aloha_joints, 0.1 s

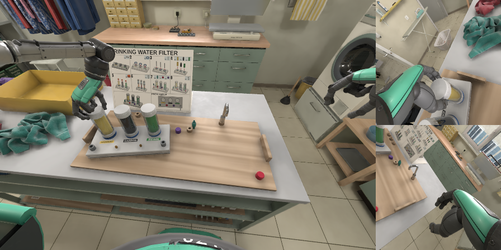R joints 84 89 -71 107 102 -63 -14, 458 -376 1131, 2 1 -100, 86 50 2, 44, tips 15 17 124, 24 76 125, 7 76 126, -10 40 66, -21 39 60. L joints 111 49 -125 77 97 -109 165, 458 411 1031, 1 1 -100, 80 -60 0, 51, tips 15 -14 124, 24 -79 125, 6 -80 125, -10 -40 60, -21 -40 55. Torso joints 337. Base. Head 7 45. Camera 99 10 1393, 67 9 -74, 12 -99 -1
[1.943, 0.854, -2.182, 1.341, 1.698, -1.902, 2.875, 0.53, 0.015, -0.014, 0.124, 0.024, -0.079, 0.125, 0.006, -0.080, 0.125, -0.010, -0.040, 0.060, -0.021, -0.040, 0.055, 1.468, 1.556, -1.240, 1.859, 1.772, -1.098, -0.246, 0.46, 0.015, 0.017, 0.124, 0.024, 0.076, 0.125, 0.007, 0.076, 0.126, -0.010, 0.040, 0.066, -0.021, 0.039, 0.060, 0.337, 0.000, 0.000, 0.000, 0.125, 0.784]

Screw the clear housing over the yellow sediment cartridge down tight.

[1.959, 0.870, -2.188, 1.392, 1.649, -1.886, 2.815, 0.38, 0.016, -0.036, 0.120, 0.023, -0.067, 0.124, 0.006, -0.067, 0.122, -0.010, -0.040, 0.058, -0.021, -0.040, 0.053, 1.467, 1.557, -1.240, 1.860, 1.773, -1.098, -0.247, 0.46, 0.015, 0.016, 0.124, 0.024, 0.076, 0.125, 0.006, 0.076, 0.126, -0.010, 0.040, 0.066, -0.022, 0.039, 0.060, 0.337, 0.000, 0.000, 0.000, 0.125, 0.783]
